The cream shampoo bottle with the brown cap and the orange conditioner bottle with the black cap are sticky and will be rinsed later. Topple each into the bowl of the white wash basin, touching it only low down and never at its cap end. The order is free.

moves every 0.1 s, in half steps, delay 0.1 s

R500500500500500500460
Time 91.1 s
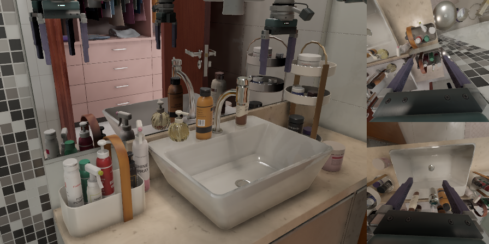C522 R569548468500600500409500458080e620490446 L429538447500600500409500458080e437478392

R498498514499508504460 L505494493
R495492539493518511460 L512482486
R490490562493528525460 L523468475
R484490575499532540460 L530456466
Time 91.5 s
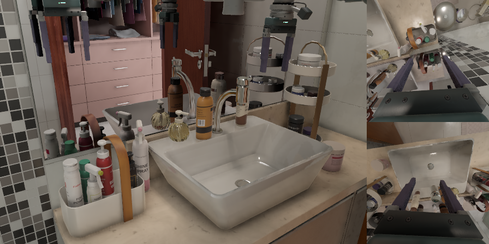C522 R568547475492600497406492468056e620490447 L431534444500600500409500458080e436478389

R482492575507534552460 L531454464
R479492567513534555460 L528460468
R477494557517536554462 L519474479
R477494552517538552500 L509490489
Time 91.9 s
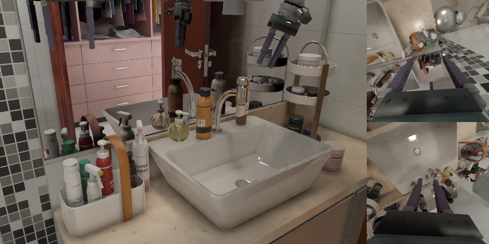C522 R564545488459591509409460488020e626487441 L436527438500600500409500458080e433475383

R474496548515542552500
R474496546513544553500
R473496542511544551500e486554443
R475494540509544551500
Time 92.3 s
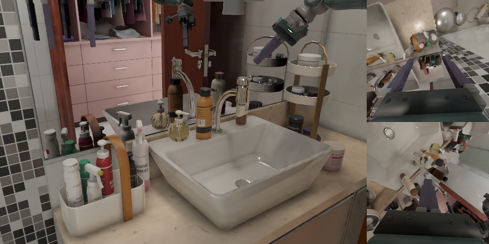C522 R559544497436570531428431507000e626494431 L437527438500600500409500458080e433475383

R473496538507544552500
R473496538507542552500
R476496533506538546500
R481496527503530538500
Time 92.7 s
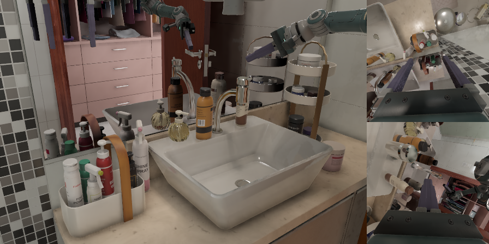C522 R554544504428545553459411520000e618505422 L437527438500600500409500458080e433475383

R488498516501520524500
hold
hold
hold
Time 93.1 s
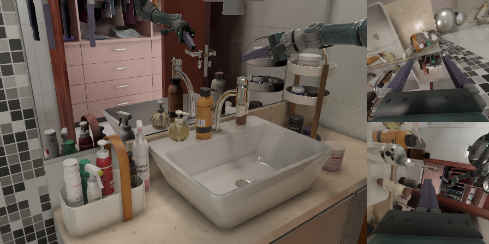C522 R553543506429537560471407523000e614509419 L437527438500600500409500458080e433475383

E499497
E493479
E485453
E477429
E476424
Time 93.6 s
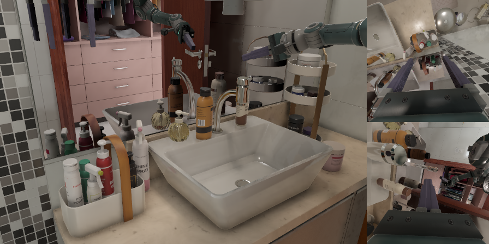C522 R553543506429537560471407523000e614509419 L437527438500600500409500458080e433475383

E481442
hold
hold
hold
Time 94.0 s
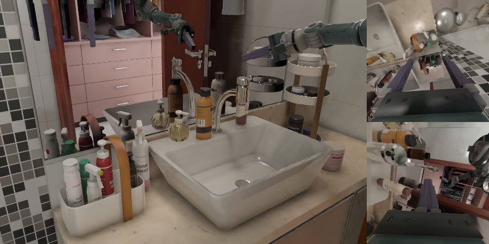C522 R553543506429537560471407523000e614509419 L437527438500600500409500458080e433475383

hold
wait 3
R500502500 L500502500
R500512500e498512499 L500510500e500510500
R500524500e498526499 L500524500e500522500
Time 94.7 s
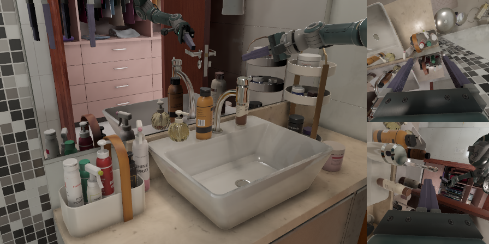C522 R553544506429537560471407523000e614509419 L437527438500600500409500458080e433476383

R500534500e500538500 L500536500e500536500
R500544502e500544500 L500544500e500544500
R500554500e496548499 L500552500e500548500
R500556500e494550500 L500556500e500548500
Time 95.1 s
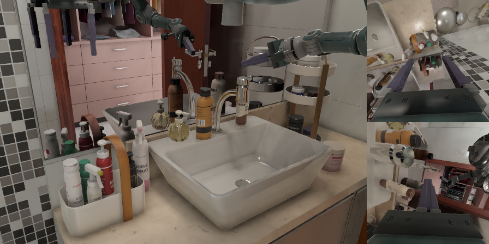C522 R553551506429537560471407523000e614518419 L437534438500600500409500458080e433484383

R500552500e498548499 L500552500e500548500
R500546500e500546500 L500546500e500546500
R500544500e500544500 L500544500e500546500
R500544500e502544500 L500544500e500544500
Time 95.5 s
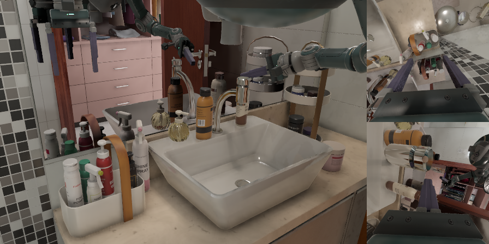C522 R553561506429537560471407522000e613527419 L437544438500600500409500458080e433493383

R500544500e502546500 L500544500e500546500
R500546500e502548500 L500546500e500548500
R500548500e500548500 L500548500e500548500
R500550500e500548500 L500550500e500548500
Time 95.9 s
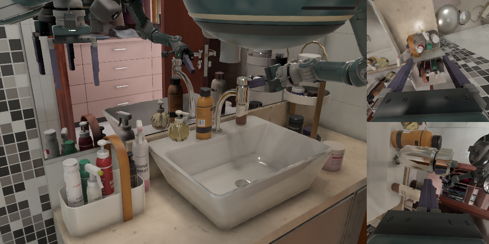C522 R553570506429537560471407523000e613536419 L437553438500600500409500458080e433502383

R500548500e500548500 L500548500e500548500
R500548500e500548500 L500548500e500548500
R500546500e500546500 L500544500e500546500
R500548500e500546500 L500546500e500546500
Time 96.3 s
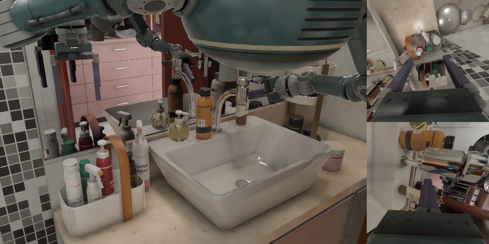C522 R553580506429537560471407523000e613545419 L437563438500600500409500458080e433511383

R500548500e500546500 L500548500e500548500
R500546500e500546500 L500546500e500546500
R500544500e502546500 L500544500e500544500
R500544500e502546500 L500544500e500546500
